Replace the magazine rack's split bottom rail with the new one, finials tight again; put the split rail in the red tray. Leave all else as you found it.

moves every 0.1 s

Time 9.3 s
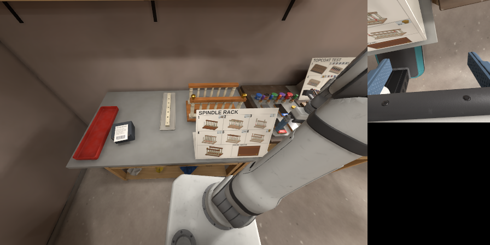C552 R627620332501600500600499492110e562517279

R500500500500500500460
R498492500500500500460
R496479501500500500460
R487467504500500500460
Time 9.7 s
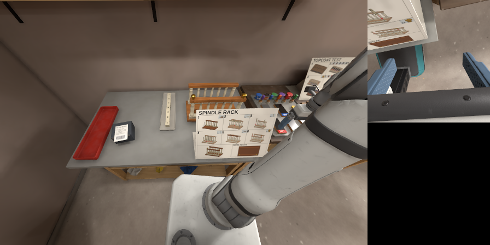C552 R625614332501600500600499492091e560517278

R474460507500500500460
R462461511500500500460
R454467514500500500466
R450475518
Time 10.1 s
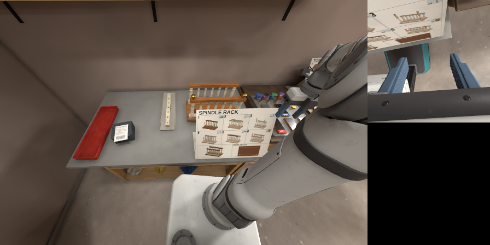C552 R611599336501600500600499492060e549514271

R447480520
R446485522500503501500
R446489523500508501500
R446493526500512501500
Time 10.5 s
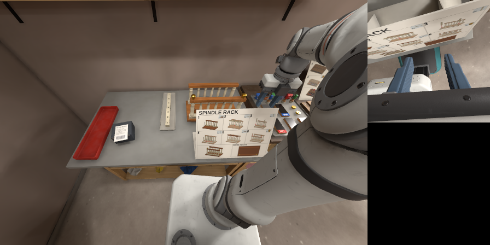C552 R585592347501600500599499484044e543514266

R446496527500515501500
R446498529500517501500
R447500531500517501500
R448503532500517501500
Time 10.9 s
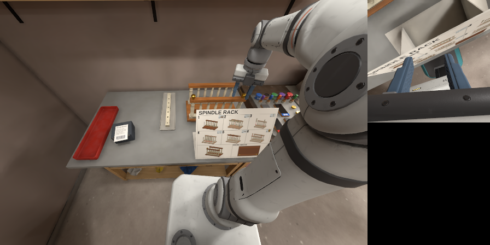C552 R561591360501600500592499461044e543514269

R449504533500517501500
R450506534501516501500
R450508535501516501500
R450510535500517501500
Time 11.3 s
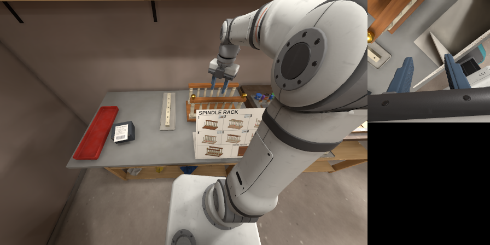C552 R539593374501600500580500439044e541515281

R451512536500517501500
R452515535500516500500
R454518534501514500500
R462520528501510501500
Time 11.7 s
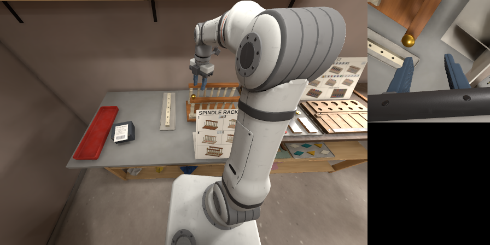C552 R519600388501600500564499424044e535520297

R475521519
R487516510
R495507504500501500500
hold
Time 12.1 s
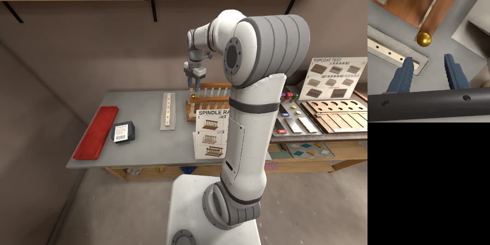C552 R514605392500600500562499422044e532523304

hold
R503508507501509500500
R505518512501519500500
R504529510500529500500
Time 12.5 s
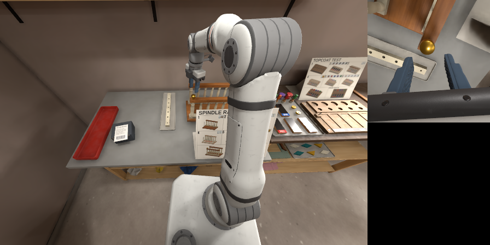C552 R515610396500600500546500411044e532524306

R502535504500534500500
R501535500501530500500
R500530499501523500500
R500519500500512500500
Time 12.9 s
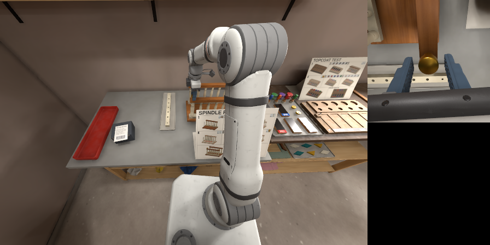C552 R516624396500600501507500400044e531527311

R500509500500504500460
R500502500501500500460
R500500499500500500460
R500499499500500500462
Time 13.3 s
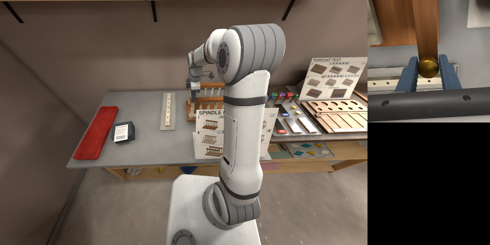C552 R516625396500600501505501400028e531528312

hold
hold
hold
hold
R500500500500478500500
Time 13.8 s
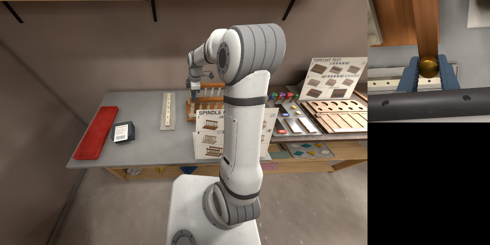C552 R516625396500600501509501400026e531528312

R500500500500457500500
R500500500500449500500
R500500500500449500500
R500500500500449500500
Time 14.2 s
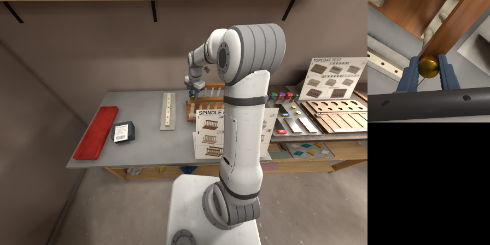C552 R516625396500600501575501434026e531528312

R500500500500449500500
R500500500500449500500
R500500500500449500500
R500500500500448500500
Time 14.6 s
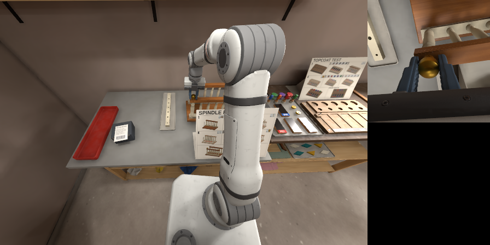C552 R516625396500600501600500505026e531528312

R500500500500448500500
R500500500500449500500
R500500500500449500500
R500500500500449500500
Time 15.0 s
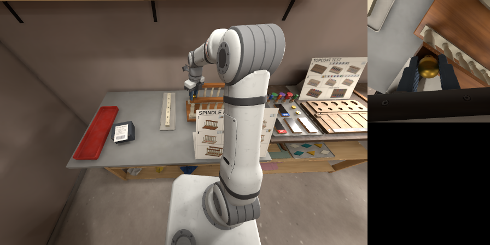C552 R516625396500600500568500574026e531528312

R500500500500449500500
R500500500500449500500
R500500500500449500500
R500500500500449500500
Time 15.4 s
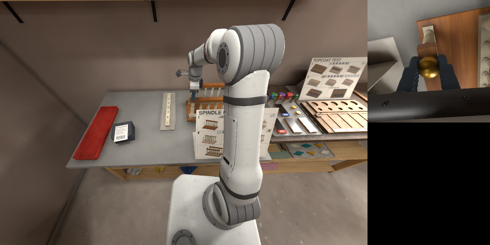C552 R516625396500600500497500600026e531528312

R500500500500448500500
R500500500500448500500
R500500500500449500500
R500500500500449500500
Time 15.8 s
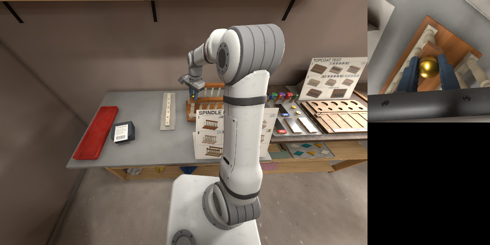C552 R516625396500600500428500570026e531528312

R500500500500449500500
R500500500500449500500
R500500500500456500510
R500500500500493500500
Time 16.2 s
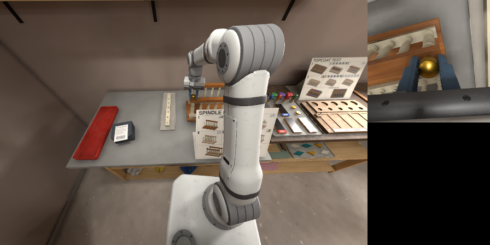C552 R516625396501600500401501512026e531528312

R500500500500533500500
R500500500500552500500
R500499500500556500500
R500499500500556500500
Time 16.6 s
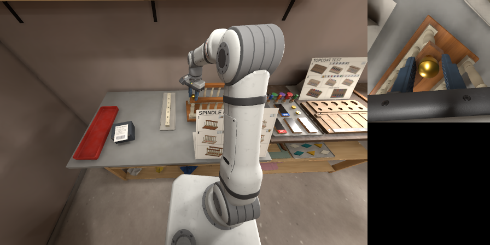C552 R516625396500600500436500577036e531528312

R500500500500555500500
R500500500500555500500
R500500499500555500500
R500500499500556500500
